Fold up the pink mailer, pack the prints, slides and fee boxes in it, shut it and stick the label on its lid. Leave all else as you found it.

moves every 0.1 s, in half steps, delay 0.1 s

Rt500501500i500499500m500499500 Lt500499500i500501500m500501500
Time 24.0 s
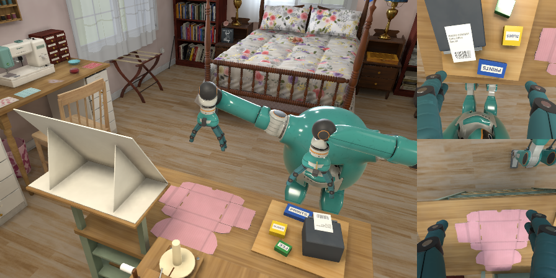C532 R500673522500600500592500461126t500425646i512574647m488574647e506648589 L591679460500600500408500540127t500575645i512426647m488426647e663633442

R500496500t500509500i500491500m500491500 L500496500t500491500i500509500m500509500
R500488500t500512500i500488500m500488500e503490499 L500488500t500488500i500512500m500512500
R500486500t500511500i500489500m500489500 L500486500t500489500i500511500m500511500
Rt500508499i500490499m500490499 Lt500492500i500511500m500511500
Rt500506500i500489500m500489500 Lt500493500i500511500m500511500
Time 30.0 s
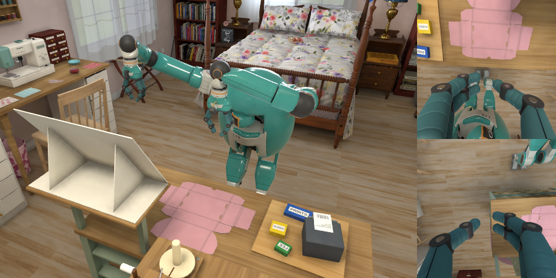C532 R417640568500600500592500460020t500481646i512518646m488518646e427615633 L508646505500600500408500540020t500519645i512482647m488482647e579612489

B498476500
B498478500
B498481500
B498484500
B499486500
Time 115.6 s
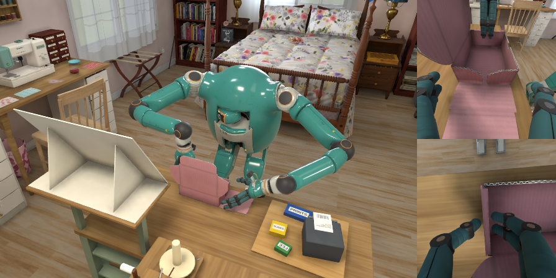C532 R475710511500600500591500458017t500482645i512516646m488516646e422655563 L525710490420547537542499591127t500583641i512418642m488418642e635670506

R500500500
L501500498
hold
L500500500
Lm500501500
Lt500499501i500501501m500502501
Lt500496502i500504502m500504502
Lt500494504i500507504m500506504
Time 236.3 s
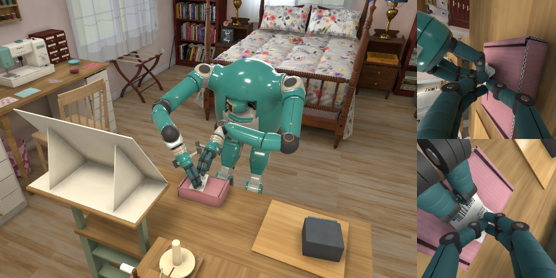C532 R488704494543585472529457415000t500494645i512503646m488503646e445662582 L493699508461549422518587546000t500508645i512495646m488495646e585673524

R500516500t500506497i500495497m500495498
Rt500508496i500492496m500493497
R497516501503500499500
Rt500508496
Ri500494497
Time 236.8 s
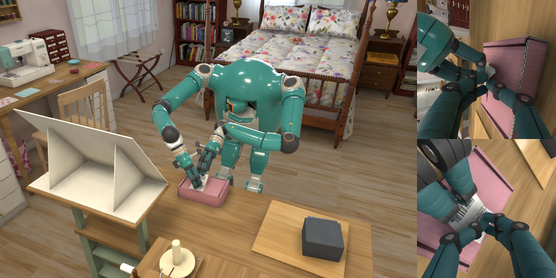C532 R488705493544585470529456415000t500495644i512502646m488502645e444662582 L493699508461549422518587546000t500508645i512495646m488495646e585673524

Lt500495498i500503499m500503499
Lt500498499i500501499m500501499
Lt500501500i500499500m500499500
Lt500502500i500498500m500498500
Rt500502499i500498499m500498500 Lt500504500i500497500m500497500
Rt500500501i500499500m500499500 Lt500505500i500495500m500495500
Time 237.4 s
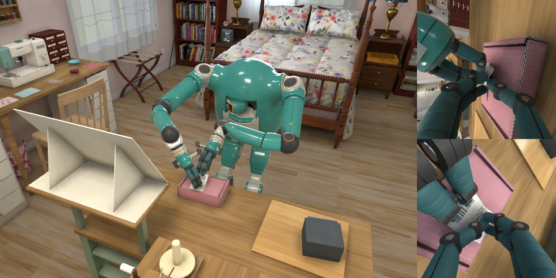C532 R488705493544585470529455415000t500496644i512502646m488503645e444662582 L493699508461549422518587546000t500509645i512494646m488494646e585673524

Rt500500501i500499500 Lt500508500i500492500m500492500
Rt500502499i500498499m500497500 Lt500508500
Rt500506497i500494497m500494498 Lt500506500
Rt500508496i500492497m500492498 Lt500504500
Ri500493497
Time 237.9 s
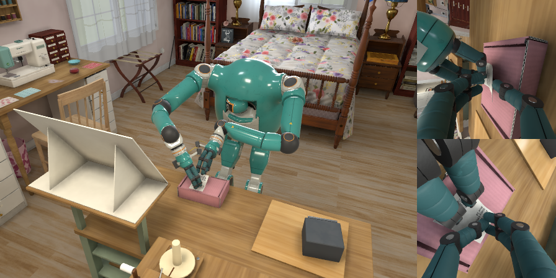C532 R488705493544585471529456415000t500495644i512503646m488503645e444662583 L493699508461549422518587546016t500519645i512486646m488486646e585673524

Rt500507496m500493498
Lt500500501
Lt500499500
Lt500498500
L500500500t500498500
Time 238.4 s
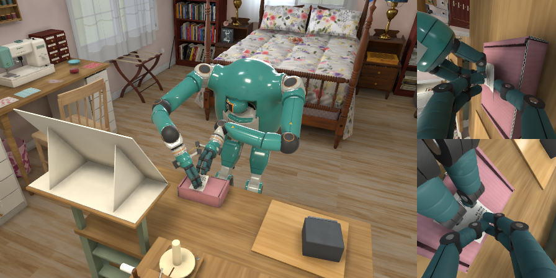C532 R488705493544585470529455415000t500496644i512502646m488502645e444662582 L493699508461549422518587546018t500520646i512485646m488485646e585673524

Rt500505498i500496498m500495499 L501498503t500498500
Rt500499500i500500499m500499500 L502498505t500498500
L502500508
L503500511
Rt500504498i500497498m500497499 L506498514t500497499
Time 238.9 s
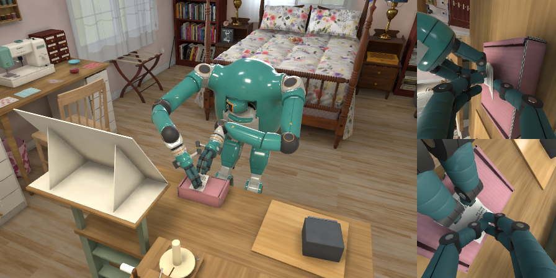C532 R488705493544585471529456415000t500495644i512503646m488503645e444662582 L494699509461549422518587546017t500519646i512485646m488485646e585673524

Rt500508497i500493497m500493498 L506496519t500497499e499494497
Re500498500 L505496521t500497499
L506496519
L508498518
L506498514
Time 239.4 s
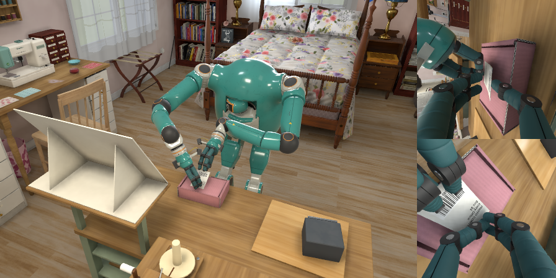C532 R488705493544585471529456415000t500496644i512502645m488503645e444662582 L495698514461549422518587546014t500516645i512485646m488485646e585673524

L502498508
L500500504
Rt500504498i500495498m500495498
Rt500499500i500499500m500499500 Lt500501500
Ri500499500
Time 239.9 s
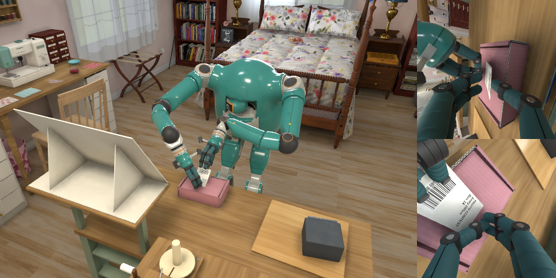C532 R488705493544585471529456415000t500496644i512502645m488503645e444662582 L496698516461549422518587546014t500516645i512485646m488485646e584674524

Rt500499500i500499500
Rt500502499i500498499m500498500 Lt500501500
Rt500506497i500494497m500494498 L499500497
Rt500508497i500493497m500493498
Rt500508497
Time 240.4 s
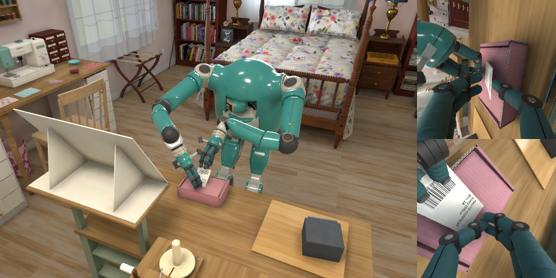C532 R488705493544585471529456415000t500495644i512502646m488503645e444662582 L496698516461549422518587546015t500517645i512485646m488485646e584674524

Rt500507497 L499502497
hold
Rm500493497
hold
R497510501t500505497i500495497m500495498
R498504499t500498499i500502499m500502499
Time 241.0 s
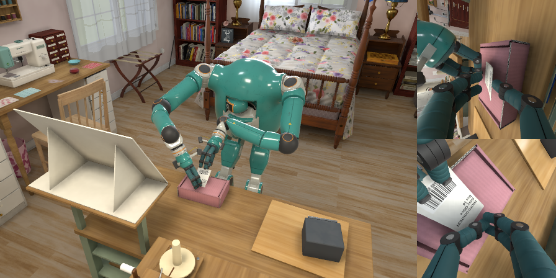C532 R488705493544585471529456415000t500496644i512502646m488503645e444662582 L496698516461549422518587546016t500517645i512485646m488485646e584674524

R497494496t500490501i500510500m500509501
R497480494502502501500t500488502i500513502m500513502 L499498497
R499472493500502500500i500511502m500510502 L499496497
R500474496i500506501 L498494495
R501484498 L497496489
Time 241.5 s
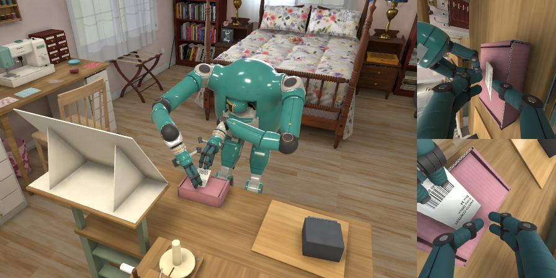C532 R488701492543585471528457414010t500486645i512513647m488513647e445659581 L496698516461549422518587546016t500517645i512485646m488485646e584673524

R500490500 L493498483
R502496501 L492500480
R502500501 L492502480
R502506501 L495504484
R502512501 L498506492
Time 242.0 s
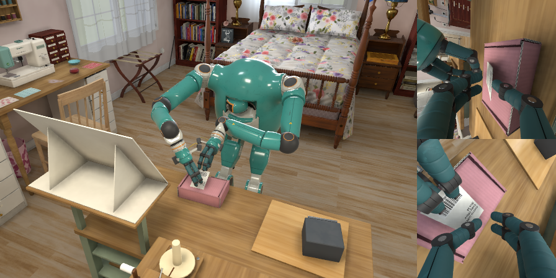C532 R488699492543585471528457414014t500484646i512515647m488515647e445659581 L494697511461549422518587546016t500517645i512485646m488485646e585672524

R501516503 L499508497
R501518503 L498506499
R499520502
R499520502 Lt500500501
R499516502
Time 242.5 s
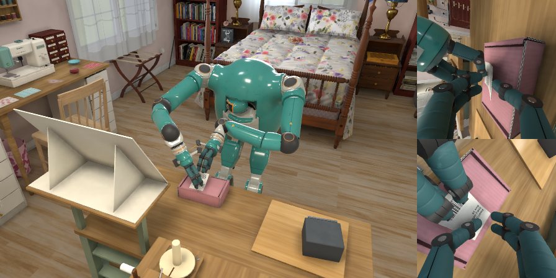C532 R488703493543585471528457414013t500485645i512515647m488515647e445661582 L494698510461549422518587546016t500518645i512485646m488485646e585673524

R500514500
R500514500
Rt500496502
Rt500494503 Lt500499499
Rt500493503
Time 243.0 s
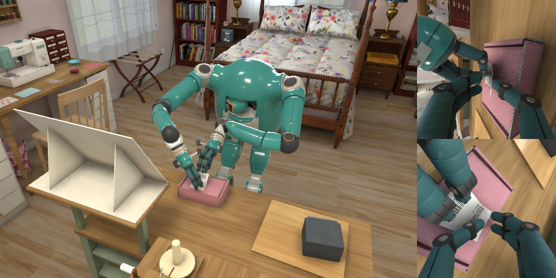C532 R488704493544585471528456414010t500488644i512515647m488515647e445661582 L494698510461549422518587546016t500517646i512485646m488485646e585673524

Rt500492503
hold
Rt500491504
Rt500490504
R500514500t500489504
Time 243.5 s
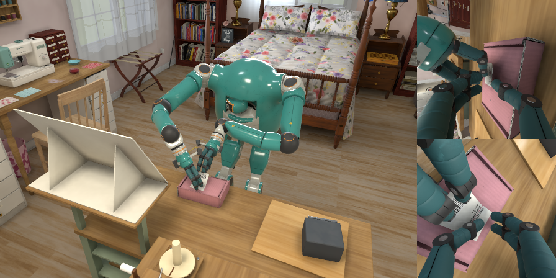C532 R488704493544585471528456414010t500488644i512515647m488515647e445661582 L494698510461549422518587546015t500517646i512485646m488485646e585673524

R500516500t500489504 L502502501
Rt500488504 L503502504
R500518500 L503502506t500500499
Rt500487505 L502500508
Rt500486505 L503500511t500498499
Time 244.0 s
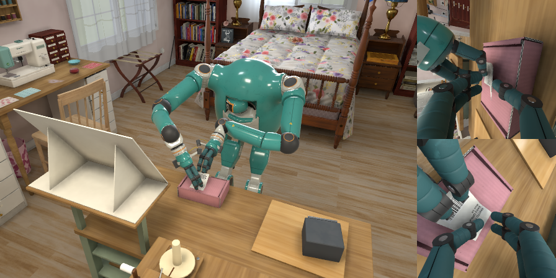C532 R488704493544585471528456415011t500487644i512515647m488515647e445661582 L494699511461549422518587546017t500519646i512485646m488485646e585673524

L506500514
Rt500486504 L506498519e499496497
Rt500485504 L506498514t500498500
L506496514
Rt500484505 L506498514
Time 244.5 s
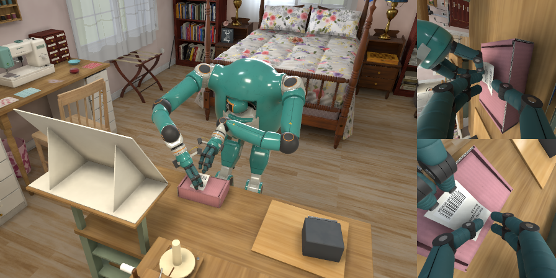C532 R488704493544585470528456415012t500486645i512515647m488515647e445661582 L496698515461549422518587546015t500516645i512485646m488485646e585673524

L503498511
Rt500484505 L502498505
Rt500483505
Rt500483504
hold
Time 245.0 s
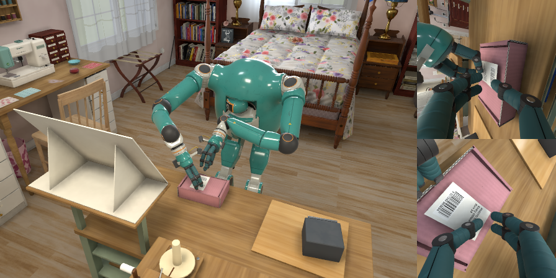C532 R488704493544585470528456415012t500486645i512515647m488515647e445661582 L497698517461549422518587546014t500516645i512485646m488485646e584674524

hold
R499516502 L509498500t500509500i500491500m500491500
R499510502 L522494501t500517500i500483500m500483500
R500502504504496505500 L540488501t500522500i500478500m500478500
R501496507506492510500t500485504 L555484502500502500500e550488486
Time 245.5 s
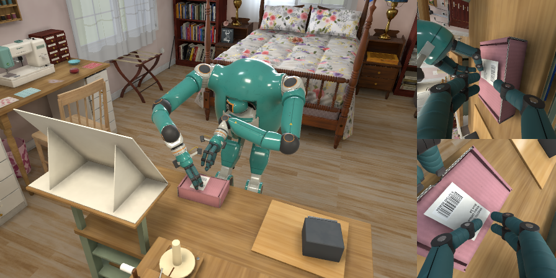C532 R488703492544585471528456415014t500483645i512515647m488515647e445661581 L500697517461549422518587546036t500527646i512475646m488475647e588674523

R502498508507486517500t500488503 L571480495500506500500e575478483
R504502509509480525500t500493502 L579478483501512498500t500503500e600472483
R506504510513474532500t500496501 L587476469501518498500e631460488
R505504512513470534500t500499501 L590474460500522500500e654442501
R505504512512470536500t500501500 L589472457500522500500e658428519
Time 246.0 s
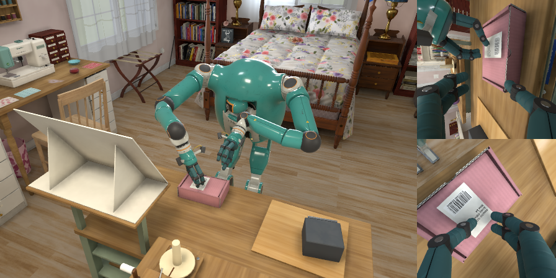C532 R489702495528595485551472419023t500475648i512515647m488515647e452653574 L521690513453550427523587544060t500539646i512462646m488462646e619664520

R507506513512472533500t500504499 L583474460500522500500e648422536
R505506512511474531500t500506498 L563482472500516500500
R505508512511478526500t500507498 L542488481500510500500
R504514509507486517500t500506499 L519494490500506500500
R502516505503492511500t500504499 L506500497
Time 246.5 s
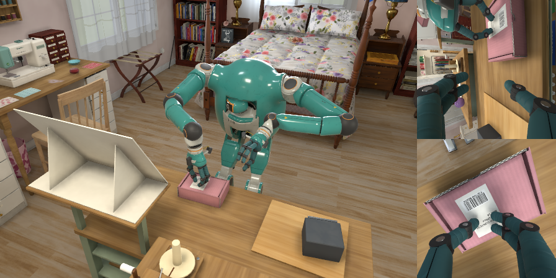C532 R489704498504600499572496431018t500480647i512515647m488515647e461648569 L537685505443549435529587540060t500539646i512462646m488462646e644650527

R501516503
R503520504
R503518504
R503514506t500501500
R505506512
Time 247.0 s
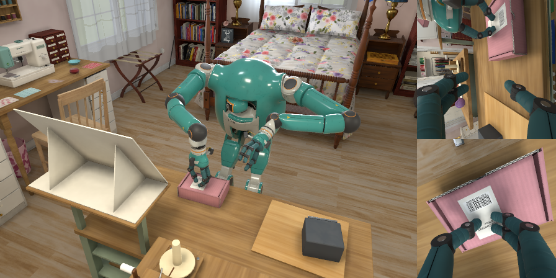C532 R490705499499600499575500434014t500483645i512515647m488515646e462648569 L538685505442550435529587540060t500539646i512462646m488462646e645649528

R507498517m500501500
R508494523
R511494526 L500498500
R508504523e482500508
R507512517
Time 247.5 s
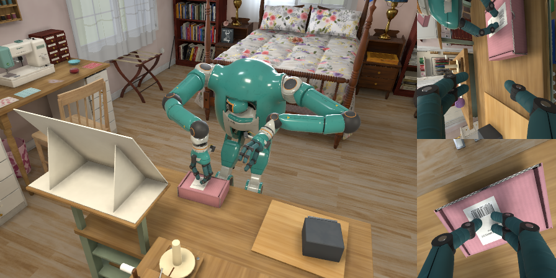C532 R492704504499600500575500434014t500484645i512515647m488515646e458649571 L538685505442550435529587540060t500539646i512462646m488462646e645649528

R504514509
R503516504
R503518504
Rt500499501m500500501
Rt500498501
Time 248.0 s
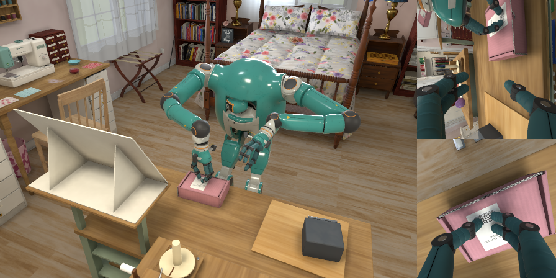C532 R492705506499600499575500434013t500485645i512515647m488515646e456649572 L538685505442549435529587540060t500539646i512462646m488462646e645649528

R503518504
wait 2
R503508504t500488501i500510500m500510501
R500496504t500477500i500518499m500519501
R493476505501498498500t500471500i500527499m500526501
R484456505497496496500t500479499i500517500m500525499
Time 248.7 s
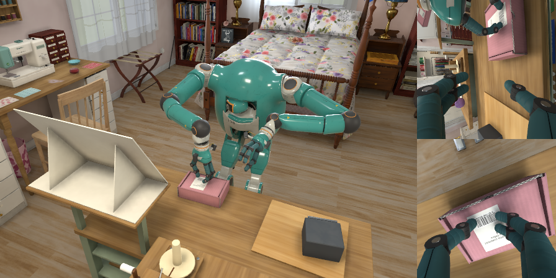C532 R492704507500600500575500434039t500470646i512526646m488526647e456649572 L538685504442550435529587540060t500539646i512462646m488462646e645649527

R466452513495490493500t500494499i500508500m500510499
R446456521494486490500t500502500m500501499
R429460526493482487500
R422462526493478487500m500497500e433486553
R420464527493478487500e438488557
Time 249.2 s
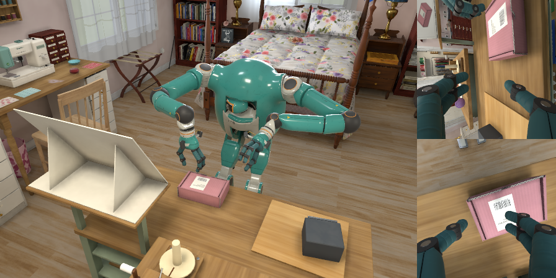C532 R479692512508600495582490444062t500460645i512539646m488539646e444645579 L538685505442550435529587540060t500539646i512462646m488462646e645649528

R421464528491478486500t500501500e443490556
R423468529491480486500
R429470526493482487500
R447476519496486491500
R467486512498490495500
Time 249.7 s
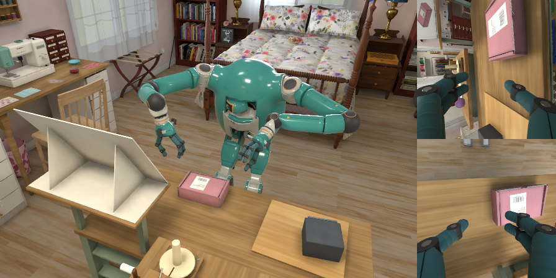C532 R460683519522597491589476462061t500461645i512539646m488538646e429643594 L538685505442550435529587540060t500539646i512462646m488462646e645649527

R484494505499496497500
R495498502
hold
hold
hold
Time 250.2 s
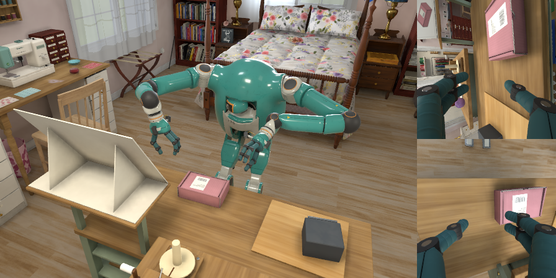C532 R457681521524597491590474464061t500461645i512539646m488538646e427642597 L538685505442550435529587540060t500539646i512462646m488462646e645649527

hold
hold
hold
hold
hold
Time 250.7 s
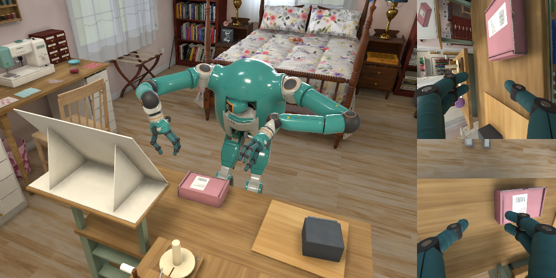C532 R457682521524597491590474464061t500461645i512539646m488538646e427642597 L538685505442550435529587540060t500539646i512462646m488462646e645649527

done
